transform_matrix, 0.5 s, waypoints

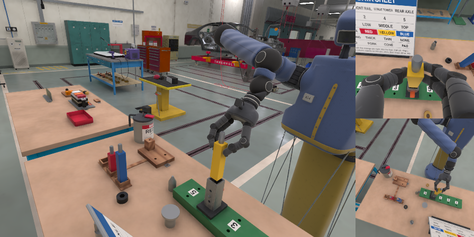R 889 192 314, 68 23 -70, 32 -95 0, 28, tips 0 -25 176, 15 26 178, -15 26 178. Base. Camera 1260 673 657, -36 -85 -39, -93 38 5
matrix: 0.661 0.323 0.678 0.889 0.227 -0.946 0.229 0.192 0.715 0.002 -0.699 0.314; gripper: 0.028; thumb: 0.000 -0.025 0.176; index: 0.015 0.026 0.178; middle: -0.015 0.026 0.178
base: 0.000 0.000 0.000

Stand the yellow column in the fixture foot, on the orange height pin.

matrix: 0.656 0.314 0.686 0.887 0.226 -0.949 0.219 0.193 0.720 0.011 -0.694 0.301; gripper: 0.013; thumb: 0.000 -0.004 0.168; index: 0.015 0.008 0.173; middle: -0.015 0.007 0.171
